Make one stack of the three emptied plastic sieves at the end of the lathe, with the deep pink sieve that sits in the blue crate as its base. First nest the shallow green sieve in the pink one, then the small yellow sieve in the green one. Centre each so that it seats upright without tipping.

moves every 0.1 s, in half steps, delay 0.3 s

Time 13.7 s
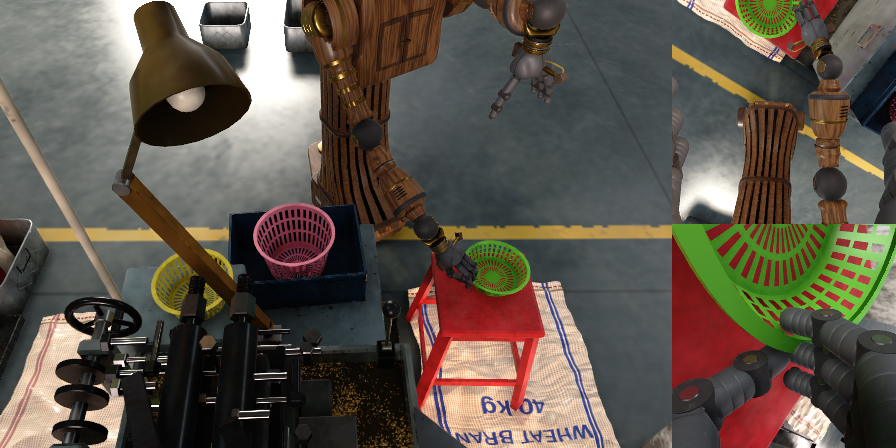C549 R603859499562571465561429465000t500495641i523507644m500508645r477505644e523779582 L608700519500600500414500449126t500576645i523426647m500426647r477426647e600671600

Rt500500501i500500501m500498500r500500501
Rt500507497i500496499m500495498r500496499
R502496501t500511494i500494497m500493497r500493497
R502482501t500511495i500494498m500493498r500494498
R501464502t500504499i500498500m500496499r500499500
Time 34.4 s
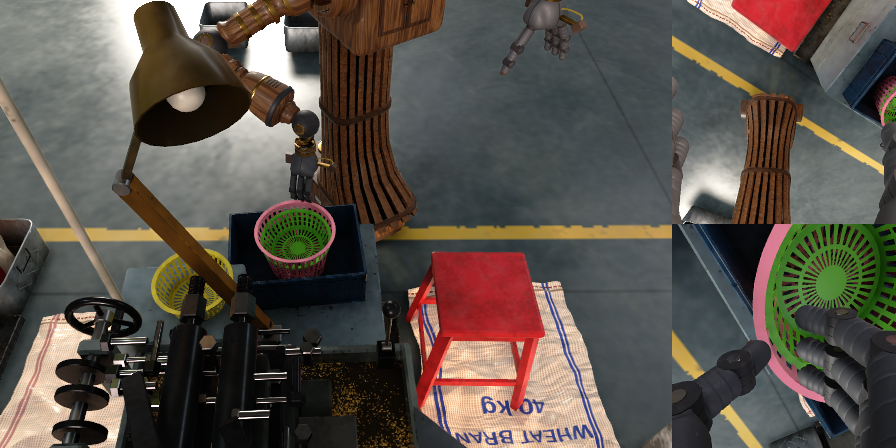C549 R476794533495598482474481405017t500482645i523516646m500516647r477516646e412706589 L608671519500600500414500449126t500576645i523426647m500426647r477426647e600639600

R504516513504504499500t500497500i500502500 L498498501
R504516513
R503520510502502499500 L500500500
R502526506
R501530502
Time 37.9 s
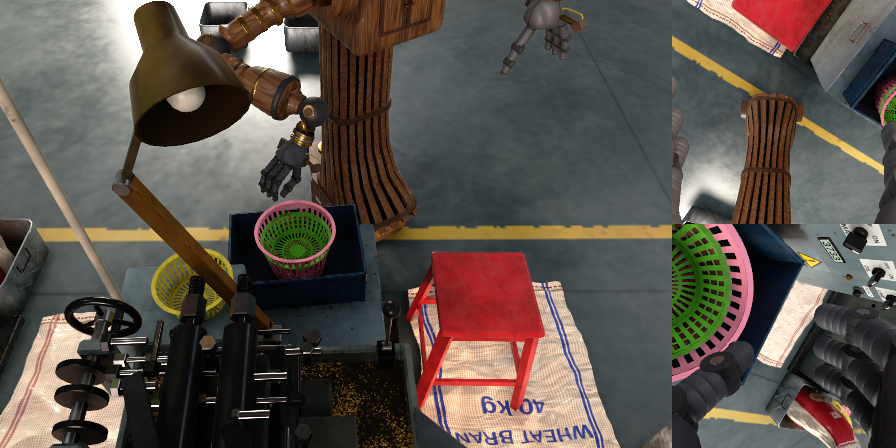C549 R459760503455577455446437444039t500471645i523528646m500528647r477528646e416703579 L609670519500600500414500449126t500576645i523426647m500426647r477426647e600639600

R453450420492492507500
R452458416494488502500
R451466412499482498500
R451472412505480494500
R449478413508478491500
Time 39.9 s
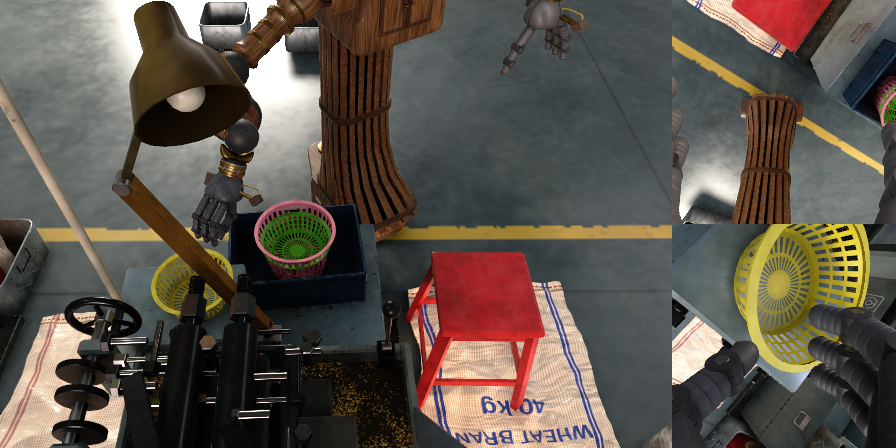C549 R430741449469578445462437432028t500476645i523522647m500521647r477522647e430709564 L608670520500600500414500449126t500576645i523426647m500426647r477426647e600639600

R496526495t500502500i500498500m500499500r500498500
R498510499t500504499m500498499r500499500
Rt500505498i500498499m500497499r500498499
R501498502t500499500i500499500m500501500r500499500
Rt500503501i500496501m500496501r500496501
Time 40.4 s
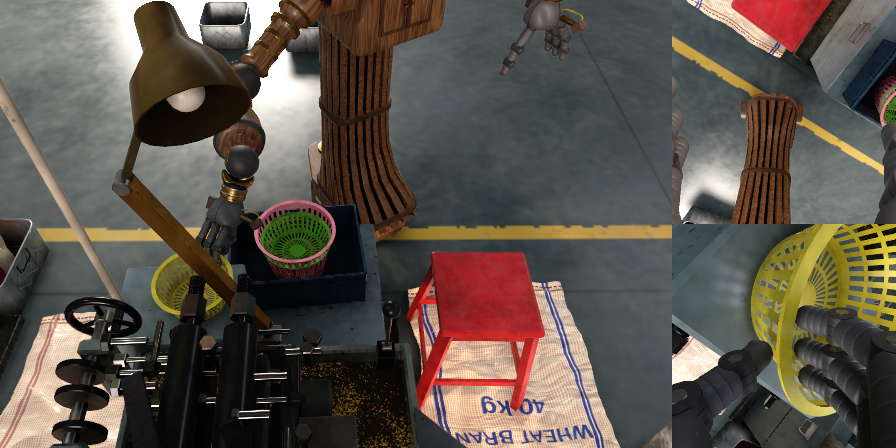C549 R428755446469578445462437432013t500484644i523516646m500514647r477516646e437717563 L608671519500600500414500449126t500576645i523426647m500426647r477426647e600640600

R501498502t500498501i500497501r500497501 L501498502
R498500501t500498501i500495500m500495500r500496500 L499500498
R498500501i500494499m500494499r500494499
Rt500503499i500498499m500498499r500498499
Rt500508497i500498499m500497499r500498499
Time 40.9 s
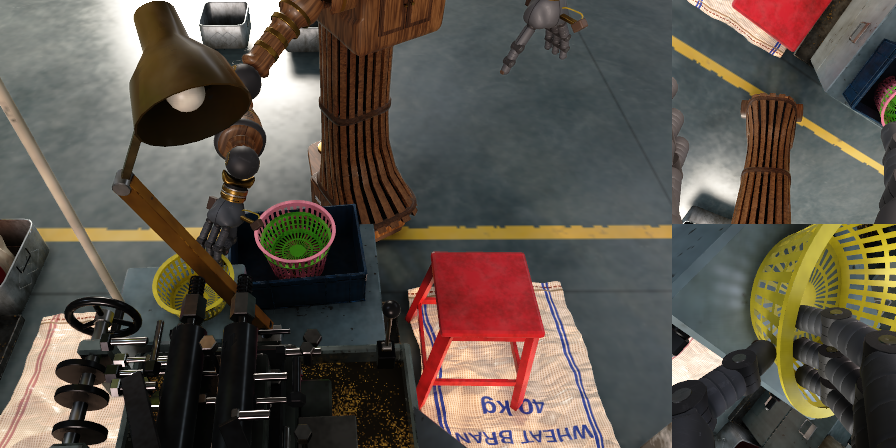C549 R429755446469578445462437432008t500485645i523513647m500511647r477513647e437717563 L609670520500600500414500449126t500576645i523426647m500426647r477426647e600639601

Rt500513495i500497498m500497498r500497498
R502500499i500495498m500496498r500495498
R502490499i500494498
R500472500i500493498r500494498
R500456500
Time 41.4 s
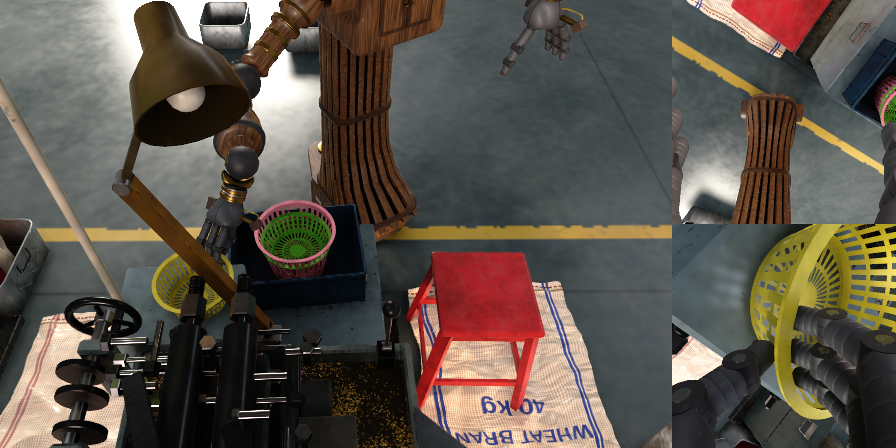C549 R428755446469578445462437432002t500486644i523511647m500506646r477512646e436717563 L608670519500600500414500449126t500576645i523426647m500426647r477426647e600641600

R500450500t500510496i500493497 L500498500
R501460502m500496498
R501480502t500511495i500493497
Rr500494498
Rt500512495
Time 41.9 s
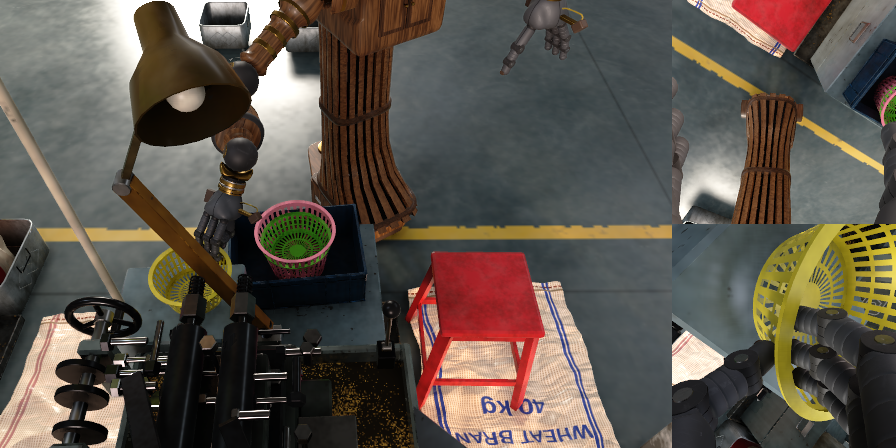C549 R428749446469578445462437432001t500487644i523511647m500506645r477511646e435714562 L608670520500600500414500449126t500576645i523426647m500426647r477426647e600639600

Rr500493498
R510500512500504500500
R528498531500512500500i500492497m500496498
R547498553502518499500t500513494 L501500502
R560496568502522499500m500495498r500493497
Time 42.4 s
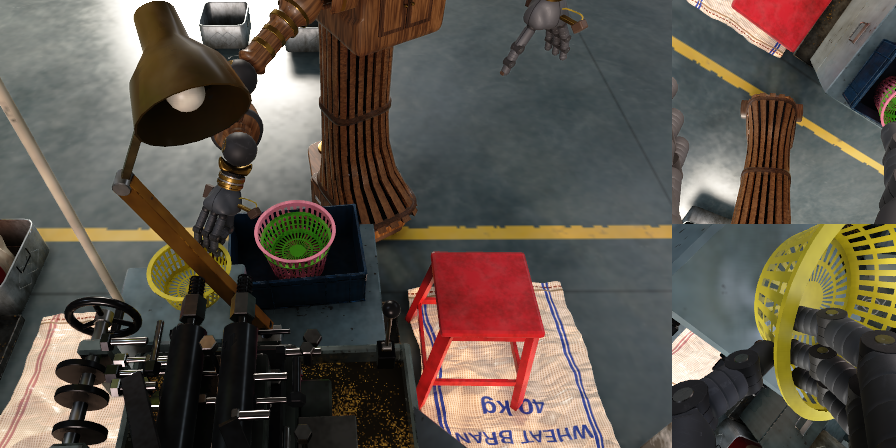C549 R429745446469578445462437432001t500487644i523511646m500506645r477511646e435713562 L608670519500600500414500449126t500576645i523426647m500426647r477426647e600640600

R565494577502524499500
R572496579501522498500 L502498501
R572498579501520498500
R568500582504518499500
R565498585504514499500
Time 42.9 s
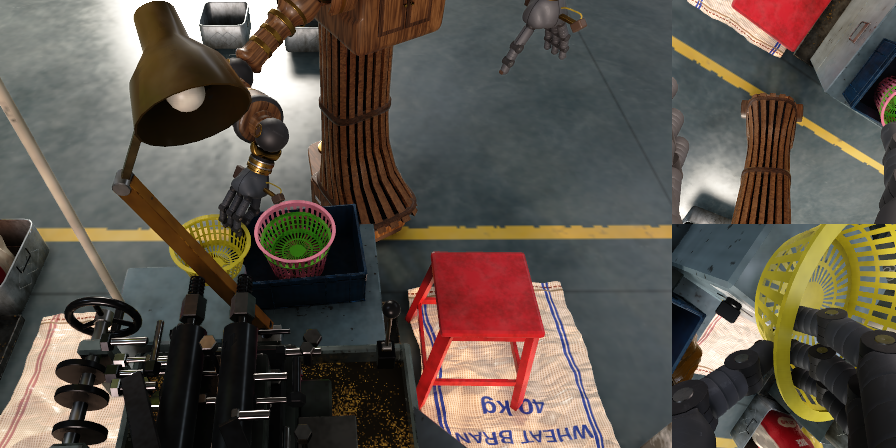C549 R443745463460578452450438440000t500487644i523511646m500505645r477510646e431715567 L608670520500600500414500449126t500576645i523426647m500426647r477426647e600639600

R560496589503508497500
R557500592
R551506593502500499500
R548518592504494499500
R546530591504490499500
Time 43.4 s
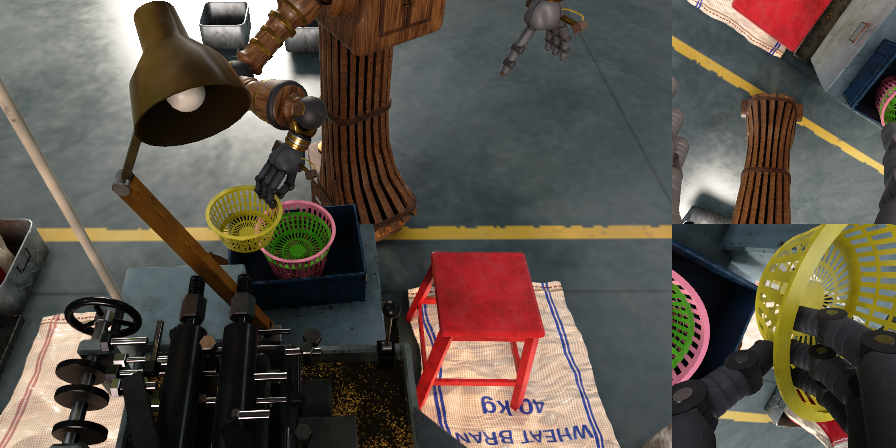C549 R461744485456580458442439445000t500487644i523511646m500505645r477510646e431719571 L609671519500600500414500449126t500576645i523426647m500426647r477426647e600640600

R538544587504486499500
R532558580503480497500
R524572572501476498500
R515582564501472498500
R508588554504470499500
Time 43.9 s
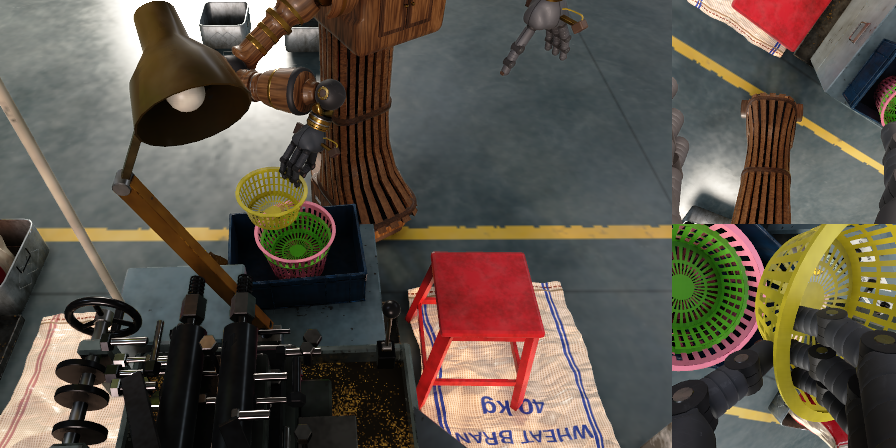C549 R473753509460580456447441439000t500487644i523511646m500505645r477510646e425720579 L609670519500600500414500449126t500576645i523426647m500426647r477426647e600639600

R500588544504470499500
R498580536501472498500
R496566528501476498500 L500500500
R497544520502484499500
R499518511
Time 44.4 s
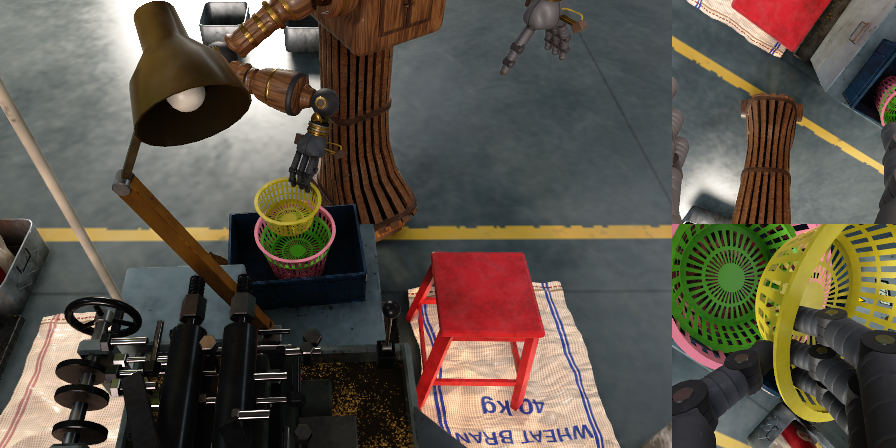C549 R476773523472582449463442427000t500487644i523511646m500505645r477510646e417719594 L608670519500600500414500449126t500576645i523426647m500426647r477426647e600639600

R499502502 L500500500
L501502498
hold
hold
R499518496507500496500
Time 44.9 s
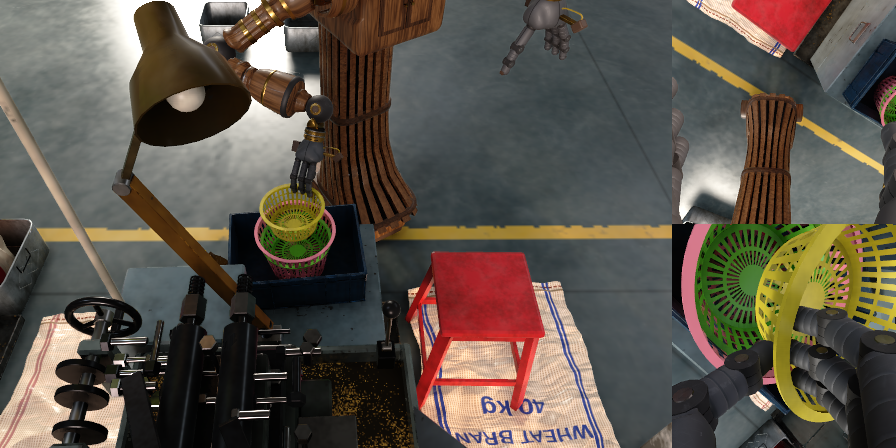C549 R476783527479582447472443423000t500487644i523511646m500505645r477510646e415719600 L609671520500600500414500449126t500576645i523426647m500426647r477426647e600641600

R498540492515500494500
R496554487521500494500
R497562484526500490500
R498560486524500491500
R498552488521498492500t500510496i500494498m500497499r500496499
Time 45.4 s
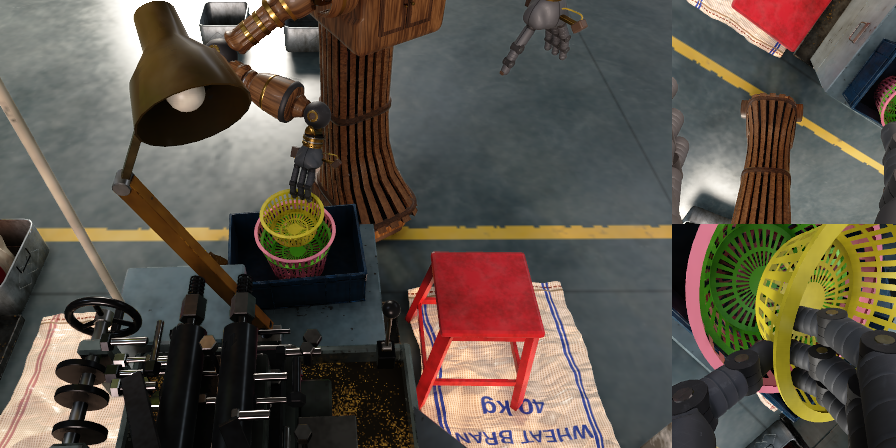C549 R475789526482586453470450419000t500487644i523511646m500505645r477510646e416721600 L608671520500600500414500449126t500576645i523426647m500426647r477426647e600640600

R498538492513498496500t500503499i500498500m500499500r500498500 L501498502
R495526497506500498500t500499500i500501500m500501500r500501500
R498512501t500498500i500502500m500502500r500502500 L499496502
R502504499t500497500i500503500m500503500r500503500 L501500502
R505500496t500496500i500504500m500504500r500504500 L504502499
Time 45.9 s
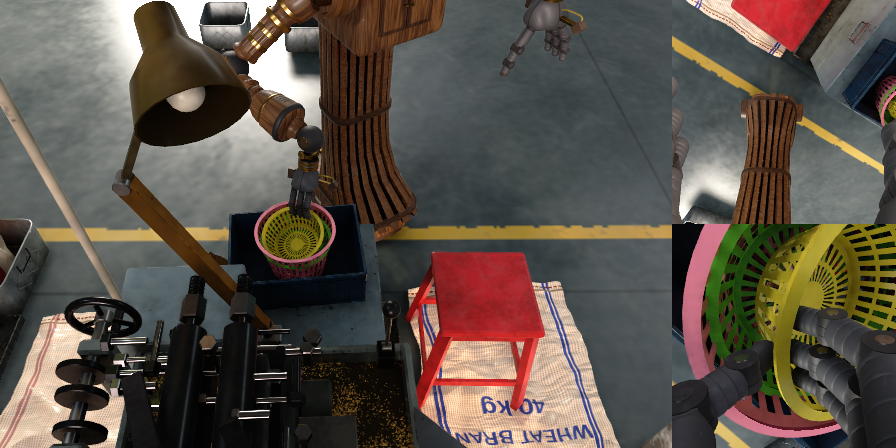C549 R474803523488595470468467411002t500487645i523512647m500506646r477511647e422731601 L608671519500600500414500449126t500576645i523426647m500426647r477426647e599639600

Rt500494500i500505500m500509501r500505500
Rm500509501
Rt500498500r500503500
Rm500504500
hold
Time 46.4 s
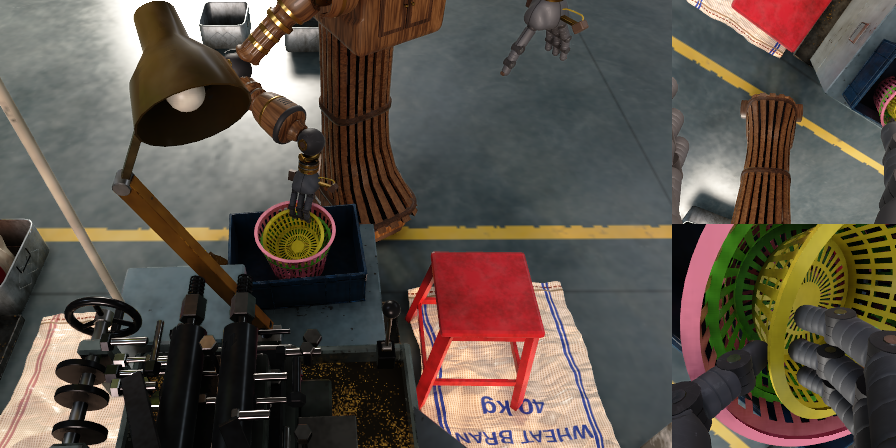C549 R475805523488595470468468411014t500481645i523517647m500512646r477516647e424733602 L609671519500600500414500449126t500576645i523426647m500426647r477426647e600640600

R497498503
R495498504m500501500
hold
L497498503
hold
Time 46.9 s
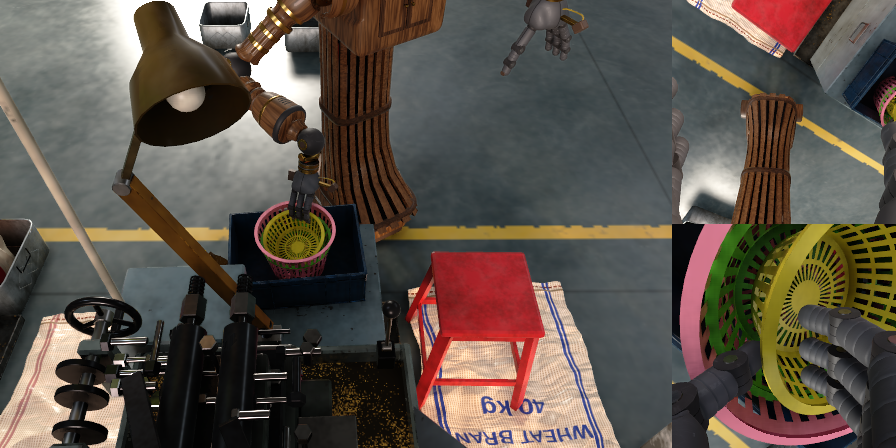C549 R475804523488595470468467411020t500480645i523518647m500518646r477518647e424733602 L609671519500600500414500449126t500576645i523426647m500426647r477426647e600640600

R500500500
hold
R500492500t500493500i500507500m500507500r500507500
R500472506496500501500t500491500i500510500m500509500r500510500
R501452510490500503500t500494500i500506500m500506500r500506500
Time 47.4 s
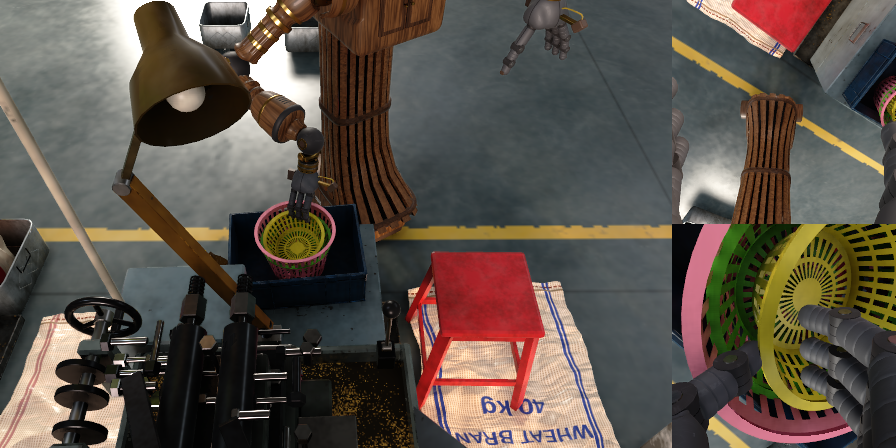C549 R474804523488595470468467411021t500480645i523518647m500518646r477518647e423732601 L608671519500600500414500449126t500576645i523426647m500426647r477426647e600640600

R503436512479500506500t500489500i500511500m500511500r500511500
R505426509470500511500t500483500i500516500m500517500r500517500
R507424508466500512500t500479500i500521500m500521500r500521500
R504426507466500512500
R502434506470500511500
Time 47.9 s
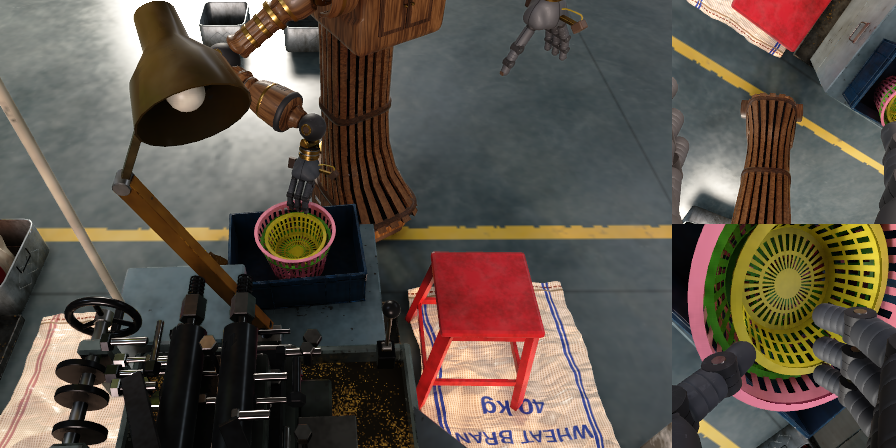C549 R475793525484590459469456416042t500470645i523529647m500529647r477529647e418723599 L608671519500600500414500449126t500576645i523426647m500426647r477426647e600640600

R499450504477500507500m500503500
R499474502488500503500
hold
R498498501
R501500498500500500500
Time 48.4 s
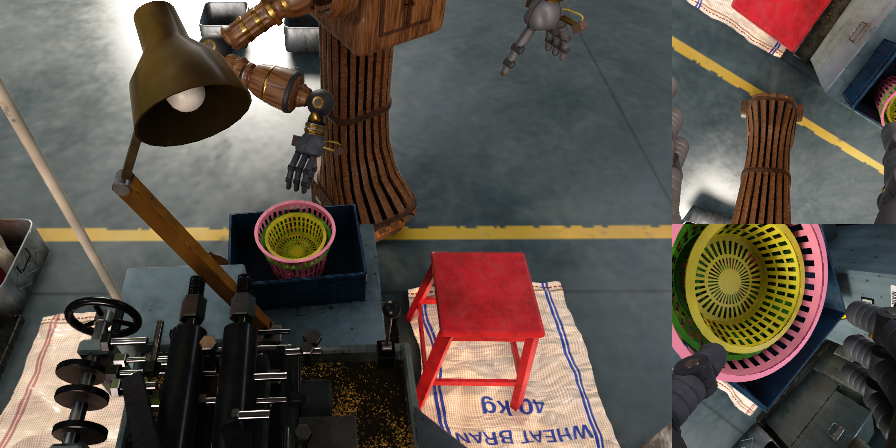C549 R475776526477575438474434430078t500452645i523547647m500547647r477547647e413715598 L608671519500600500414500449126t500576645i523426647m500426647r477426647e600639600

hold
hold
hold
hold
hold
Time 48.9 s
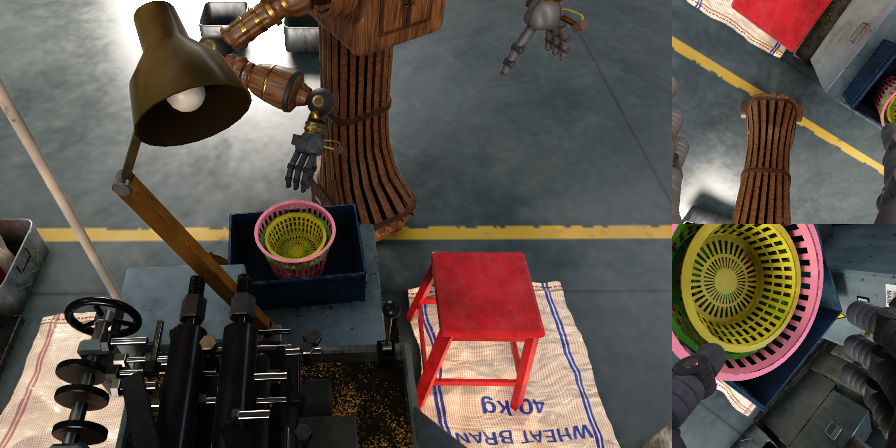C549 R475776526477574437474433430079t500451645i523548647m500548647r477548647e413715599 L609671519500600500414500449126t500576645i523426647m500426647r477426647e600639600

hold
hold
hold
hold
hold
L497498503
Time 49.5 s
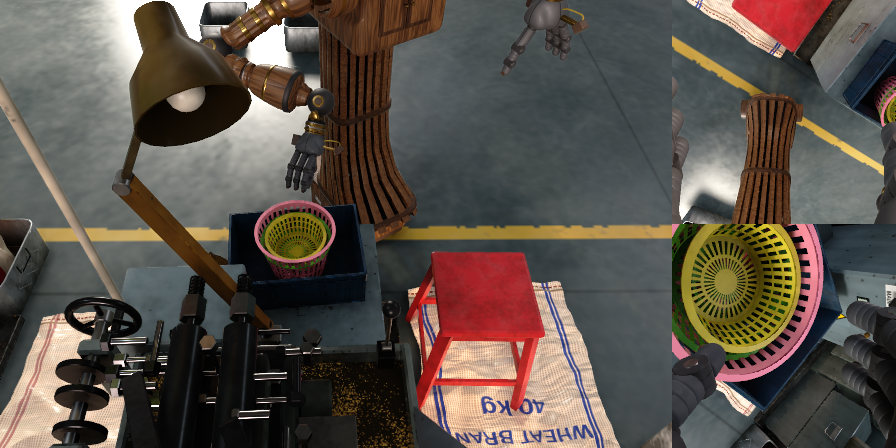C549 R476776526477574437474433430079t500451645i523548647m500548647r477548647e413715598 L609671519500600500414500449126t500576645i523426647m500426647r477426647e600639600

R499498502
R500500500
hold
R498500501
L499498502
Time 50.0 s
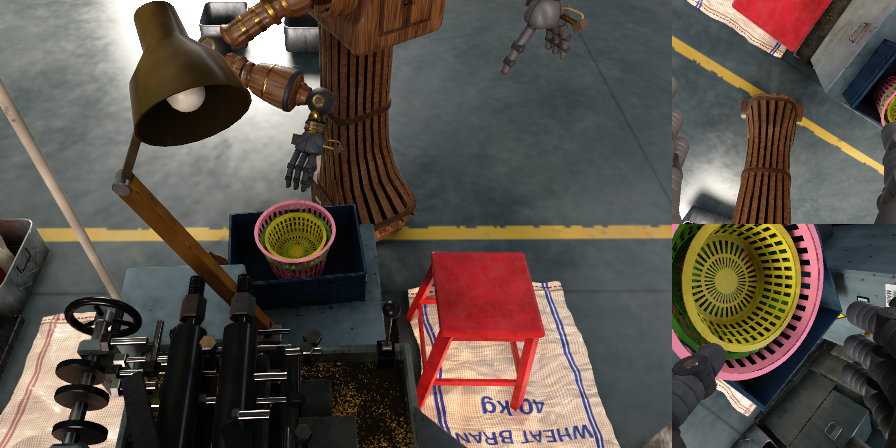C549 R475776526477574437474433430079t500451645i523548647m500548647r477548647e413714598 L609670520500600500414500449126t500576645i523426647m500426647r477426647e600640600

hold
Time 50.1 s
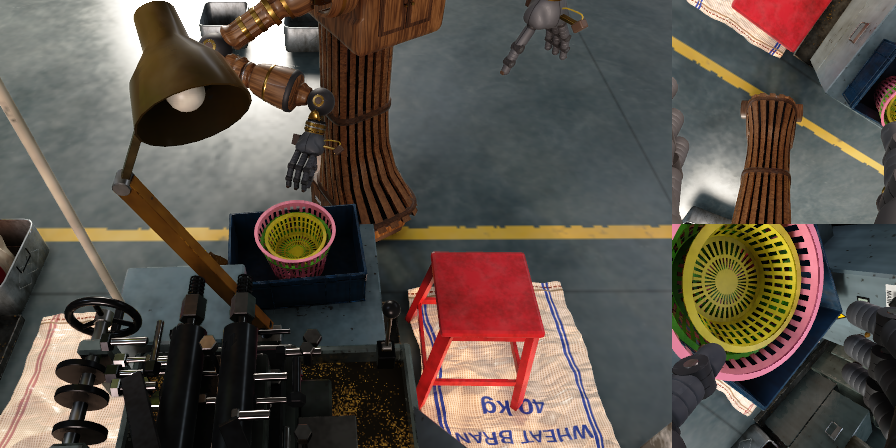C549 R475776526477574437474433430079t500451645i523548647m500548647r477548647e413715598 L609671520500600500414500449126t500576645i523426647m500426647r477426647e600641600

hold
Le497488505
R502500499
hold
R499498502
R499498502 L499498502
hold
L504502499
hold
L502498501
R501498502
done
